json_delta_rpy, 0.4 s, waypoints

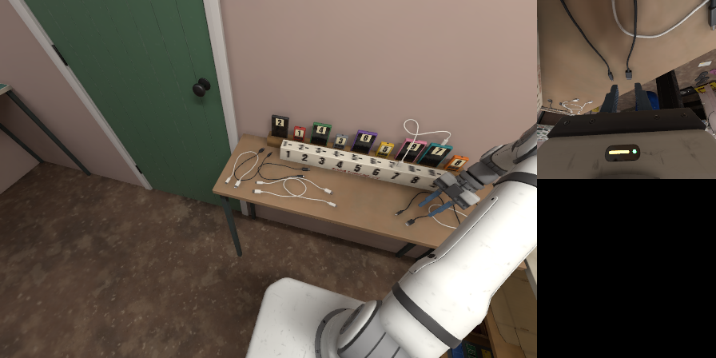R 516 -212 68, -32 44 -84, -71 -70 -10, 29. Base. Camera -4 172 705, 59 19 -78, 30 -95 0

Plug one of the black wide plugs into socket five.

{"arm": {"position": {"x": -18.6, "y": 19.1, "z": -51.8}, "rotation": {"roll": -1.4, "pitch": 6.4, "yaw": 0.5}}, "base": {"forward": -0.1, "left": 0.0, "turn_left": 0.0}}
